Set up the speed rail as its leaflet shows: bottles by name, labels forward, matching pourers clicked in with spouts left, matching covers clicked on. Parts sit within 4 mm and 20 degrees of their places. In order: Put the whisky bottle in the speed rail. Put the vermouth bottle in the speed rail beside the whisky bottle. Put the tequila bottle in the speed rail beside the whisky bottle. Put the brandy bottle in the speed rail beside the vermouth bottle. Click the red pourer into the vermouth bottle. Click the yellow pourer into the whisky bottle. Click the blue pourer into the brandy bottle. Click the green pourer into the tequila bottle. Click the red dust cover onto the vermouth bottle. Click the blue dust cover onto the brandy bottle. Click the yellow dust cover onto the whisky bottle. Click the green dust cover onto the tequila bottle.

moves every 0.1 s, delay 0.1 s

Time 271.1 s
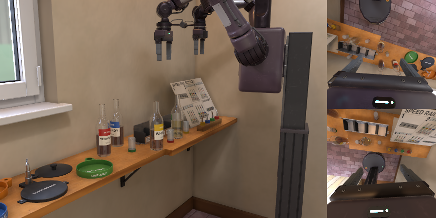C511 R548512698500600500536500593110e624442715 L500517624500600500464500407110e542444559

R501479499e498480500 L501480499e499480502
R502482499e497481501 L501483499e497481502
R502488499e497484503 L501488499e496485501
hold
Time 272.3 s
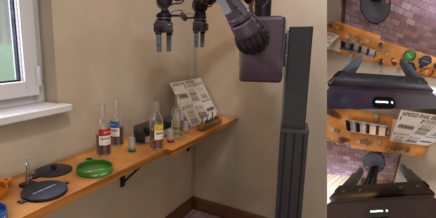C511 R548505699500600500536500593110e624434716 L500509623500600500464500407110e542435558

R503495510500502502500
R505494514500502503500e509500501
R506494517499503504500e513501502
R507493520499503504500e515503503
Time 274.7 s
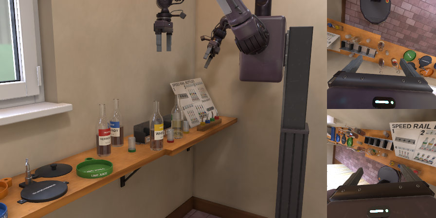C511 R560532736457580458508550586110e660488740 L500509624500600500464500407110e542435558

R479523472501482504500e473519515
R479520471502481504500e470515513
R481519471504481504500e469514511
R482516472506481504500e468512511
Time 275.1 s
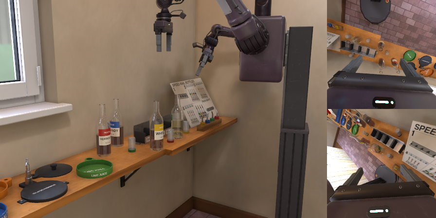C511 R550542724465579449480547586110e648495745 L500509624500600500464500407110e542435558

R485514474507481503500e467501508 Le498500502
R487512477508481502500e468494506
R488512478511479502500e465488505
R490512482513479501500e464485504
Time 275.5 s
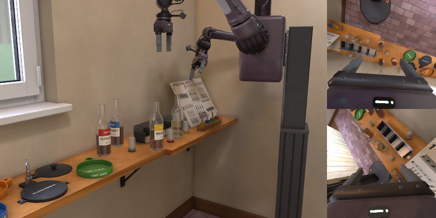C511 R544548715477583450454536581110e635494748 L501509624500600500464500407110e542435558

R493510489512482501500e470485501
R496509495512484500500e474484500
R498506500512486500500e477481498
R499505503512487500500e481478497
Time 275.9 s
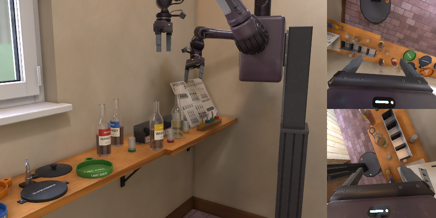C511 R541552712488592462434522572110e624487748 L500509624500600500464500407110e542435558

R500503506513488499500e482478496
R501501510513489499500e484479495
R502500512512490499500e486479494
R502499513511491498500e488480494
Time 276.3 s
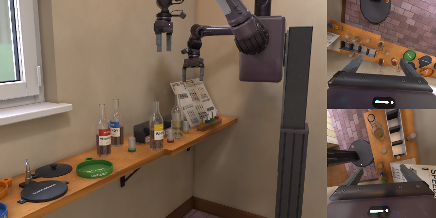C511 R541553717495597478422510562110e618477746 L500509624500600500464500407110e542435558

R503498514510493498500e490481493
R503497514509494499500e492483493
R503496513509495499500e493484494
R504495512508496499500e493486494
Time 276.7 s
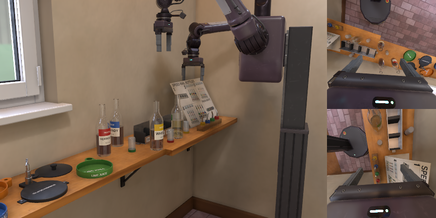C511 R542553724498600492417503555110e615470743 L500509624500600500464500407110e542435558

R503495510506497499500e495489495
R503496507505497499500e495492496
R502498505e495494496
R501498503502499500500
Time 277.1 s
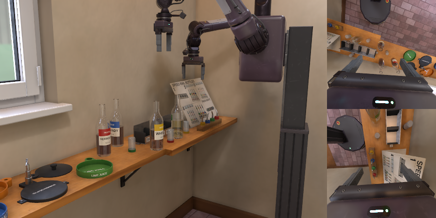C511 R543551728500600499415500552110e615466742 L500509624500600500464500407110e542435558

hold
hold
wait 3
R502499497
R502498497
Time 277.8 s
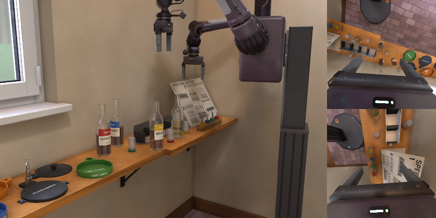C511 R543551728500600500414500552110e615466741 L500509624500600500464500407110e542435558

hold
hold
hold
B502500498
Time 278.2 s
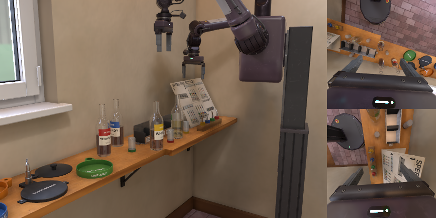C511 R543551728500600500414500552110e615466741 L500509624500600500464500407110e542435558

B509500490
B519499479
B529499468
B536498460
